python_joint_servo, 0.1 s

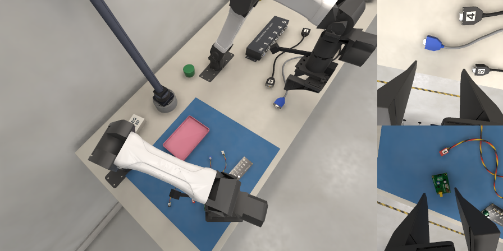R joints 17 28 86 65 92 -23, 407 -218 50, 4 -3 -100, -64 77 -5, 47. L joints -1 21 80 77 87 0, 392 294 117, 3 -6 -100, 0 100 -6, 75. Camera 453 -220 701, -38 25 -89, 76 63 -15
right.servo_j([0.301, 0.480, 1.502, 1.133, 1.613, -0.397])
right.gripper.move(0.047)
left.servo_j([-0.010, 0.370, 1.388, 1.349, 1.515, -0.007])
left.gripper.move(0.075)

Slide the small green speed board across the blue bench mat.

right.servo_j([0.299, 0.499, 1.533, 1.100, 1.598, -0.414])
